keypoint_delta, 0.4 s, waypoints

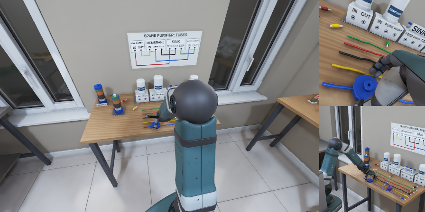R -22 616 593, -28 96 5, 17 0 99, 67, tips 15 6 124, 21 88 126, 4 87 125. Base. Camera 636, 0 62 79, 100 0 0

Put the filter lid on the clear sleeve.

R499503500502500513498500487t500506500i500494500m500492500
